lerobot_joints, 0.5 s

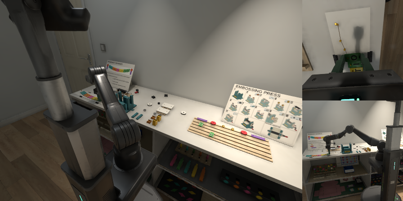R joints -64 70 33 0 76 155, 432 631 21, 0 1 -100, -100 1 0, 45. Torso joints 401. Base. Camera -311 -365 654, 75 45 -49, 52 -85 1
{"j1.pos": -64.5, "j2.pos": 69.8, "j3.pos": 33.2, "j4.pos": 0.3, "j5.pos": 76.5, "j6.pos": 155.0, "grip.pos": 41, "t1.pos": 400.8, "forward.pos": 0.0, "left.pos": 0.0, "turn_left.pos": 0.0}

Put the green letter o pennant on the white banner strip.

{"j1.pos": -64.5, "j2.pos": 70.2, "j3.pos": 33.2, "j4.pos": 0.3, "j5.pos": 76.1, "j6.pos": 155.0, "grip.pos": 32, "t1.pos": 400.4, "forward.pos": 0.0, "left.pos": 0.1, "turn_left.pos": 0.0}
